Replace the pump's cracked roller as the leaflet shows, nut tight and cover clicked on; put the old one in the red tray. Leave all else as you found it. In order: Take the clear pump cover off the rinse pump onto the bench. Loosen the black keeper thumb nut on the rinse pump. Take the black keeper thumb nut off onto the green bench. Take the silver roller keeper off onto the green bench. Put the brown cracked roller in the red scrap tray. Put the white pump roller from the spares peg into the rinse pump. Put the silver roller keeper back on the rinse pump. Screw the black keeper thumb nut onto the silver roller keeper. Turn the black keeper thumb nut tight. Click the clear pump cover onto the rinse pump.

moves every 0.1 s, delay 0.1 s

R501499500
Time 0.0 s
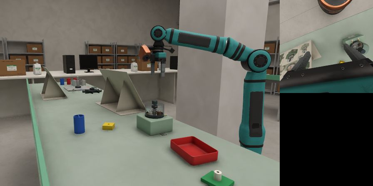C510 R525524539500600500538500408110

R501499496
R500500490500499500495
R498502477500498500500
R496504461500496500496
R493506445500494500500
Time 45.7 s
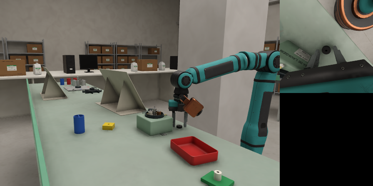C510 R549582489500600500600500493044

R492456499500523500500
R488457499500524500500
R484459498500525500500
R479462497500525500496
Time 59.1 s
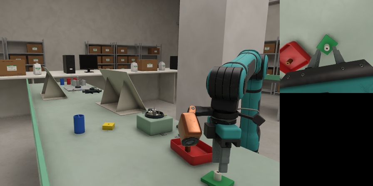C510 R555573377500600501500501400040

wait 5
R500498502
hold
hold
R499504502499500500494
R498510502
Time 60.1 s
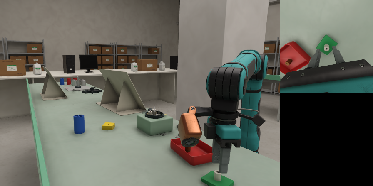C510 R555573377500600501500501400040

R498515502
R499516501
R500511501
hold
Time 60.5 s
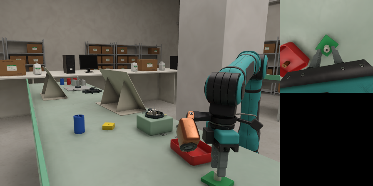C510 R554577377500600500500500400034

hold
hold
R500499501500500500466
hold
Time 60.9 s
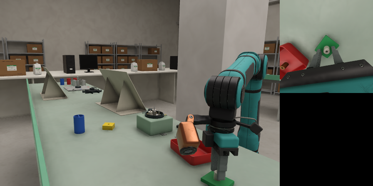C510 R554579377500600500500500400034

hold
hold
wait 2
R501491501
R500483503
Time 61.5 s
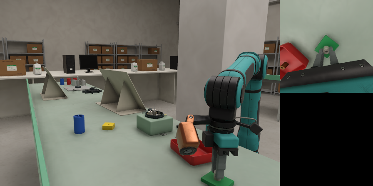C510 R554579377500600500500500400019

R498478510
R495477521
R491477536
R486478550
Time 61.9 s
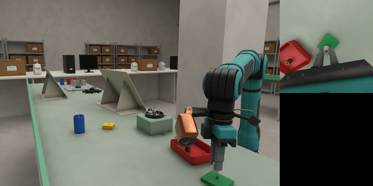C510 R553573380500600500500500400019

R483478562
R482479568
R481480570
R481481571
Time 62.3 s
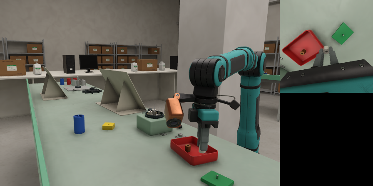C510 R547567399500600499500499400019

R480482572
R480483573
R480484573
R480484573
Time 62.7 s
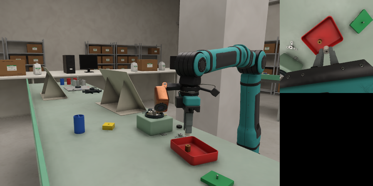C510 R541562420500600499500499400019

R480485572
R480486572
R480486573
R480487573
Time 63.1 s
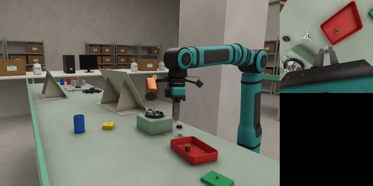C510 R534557442500600499500499400019

R480488573
R480489572
R481492569
R483495564
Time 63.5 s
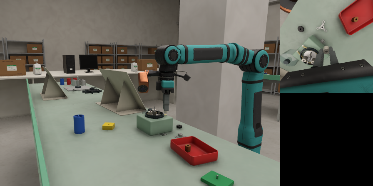C510 R527554464500600499500499400019

R487501550
R491505535
R495506519
hold
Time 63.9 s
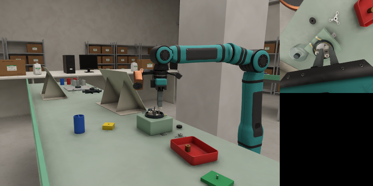C510 R523554480500600499500499400019

hold
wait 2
R501499500500501500500
hold
hold
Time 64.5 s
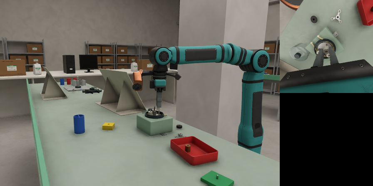C510 R522555481500600500500500400019

R501500500
R501501499
R501503499
R501506500
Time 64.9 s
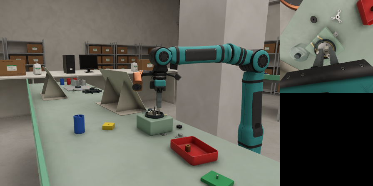C510 R522556481500600500499500400019

R501510500
R501514501
R501518500
R501517501
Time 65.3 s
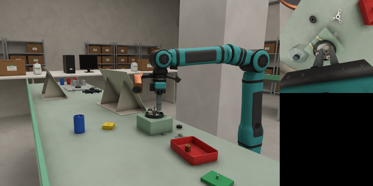C510 R523559480500600500499500400019

R501514500
R501509501
hold
hold
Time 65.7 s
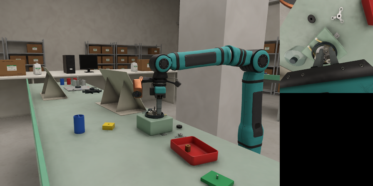C510 R523564480500600500499500400019

hold
R501501500500500500511
hold
R501500500
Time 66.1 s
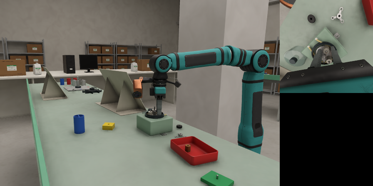C510 R523564481500600500499500400030

hold
R501496500
R501489501
R503480499500498500500
R507472495500494500500
R517475487500489500503
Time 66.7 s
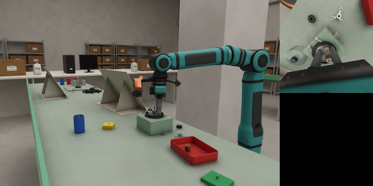C510 R523562481500600500499500400030

R530485476500484500500
R541503467500479500503
R547521461500476500500
R546537462500474500500
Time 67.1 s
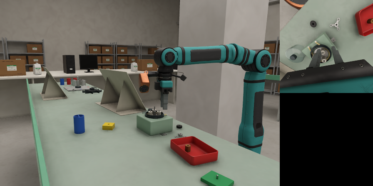C510 R530556475500600500514500401036

R541549467500474500500
R531552476500477500503
R520547485499482500500
R510535493499488500500
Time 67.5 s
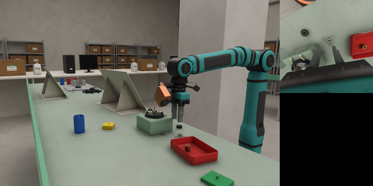C510 R543569464500600501540501408039

R505520498
R502508500
hold
hold
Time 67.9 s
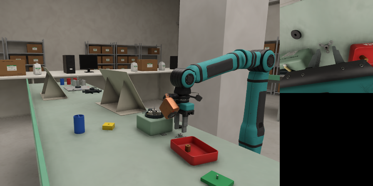C510 R545578462500600500549500413039

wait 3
R501499500
hold
hold
R501505500500500500494
R501511500
R501514500
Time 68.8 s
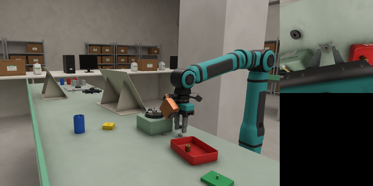C510 R545579462500600500549500413032

R501514500
hold
hold
hold
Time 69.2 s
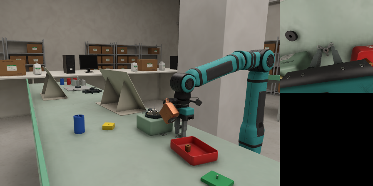C510 R545583462500600500549500413033

hold
R500499501500500500468
hold
hold
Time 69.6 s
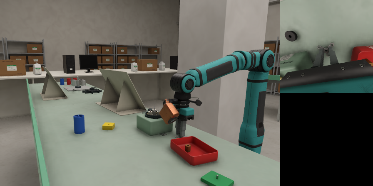C510 R545583462500600500549500413018

hold
R501500500
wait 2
R501491500
R500481501
R497465503
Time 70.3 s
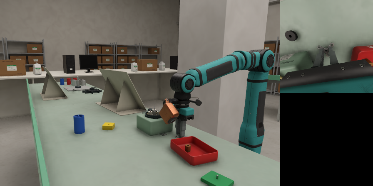C510 R545583462500600500549500413018

R494452506
R487444511
R481441517
R473445523
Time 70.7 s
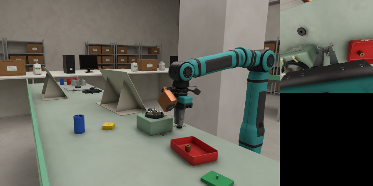C510 R543569464500600500549500413018

R466450528
R459459533
R455467537
R455479537501501500500
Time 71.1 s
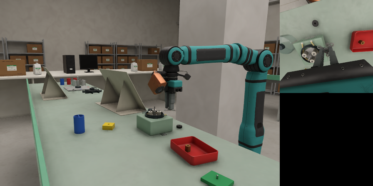C510 R532554472500600499549500413018

R459490535
R469501526
R480508517
R490508509
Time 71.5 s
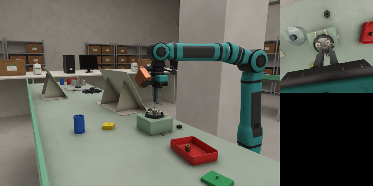C510 R519551482500600500549500413018

hold
hold
R501500500
hold
hold
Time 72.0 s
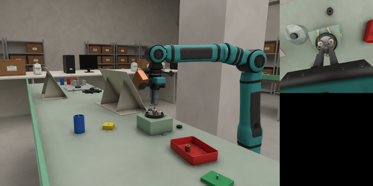C510 R517553483500600500549500413018

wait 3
R501500501
R501502501
R501505501
R501510500
R501514500
